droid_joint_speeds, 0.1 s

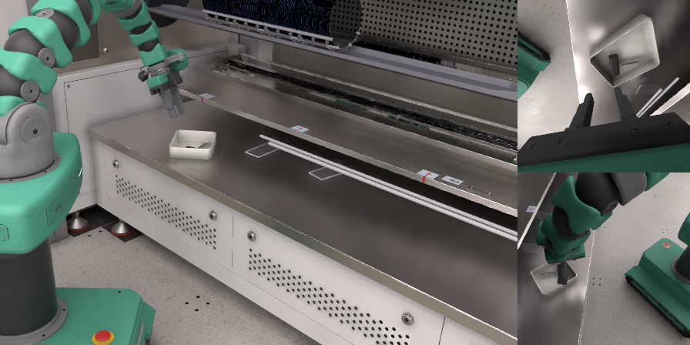R joints -59 22 -14 13 -12 24 114, 299 597 538, 38 -18 -91, 43 90 0, 38. Torso joints 15. Camera 474 -1099 1135, 4 91 -42, 100 -3 4

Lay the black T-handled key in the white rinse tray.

done
